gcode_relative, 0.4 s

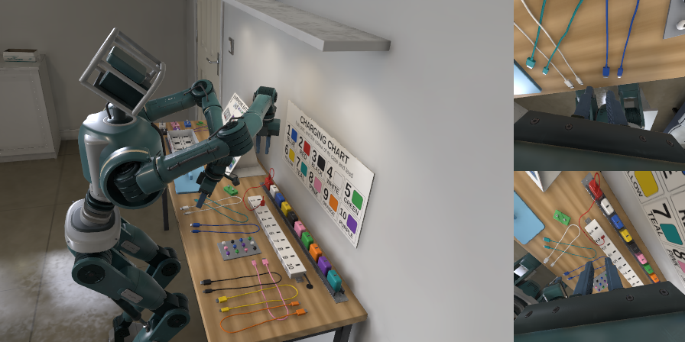R 512 -20 276, 2 3 -100, 90 -43 1, 21. L 275 -51 101, -32 15 -94, -45 -89 1, 26. Base. Camera 34 -1231 910, 31 82 -49, 94 -32 6

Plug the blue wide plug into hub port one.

T1 G91 G1 X-7.0 Y-12.4 Z11.2 A-1.2 B0.7 C-1.0 S21.2
T2 G91 G1 X-6.7 Y-14.9 Z-40.2 A3.7 B7.4 C9.8 S25.7
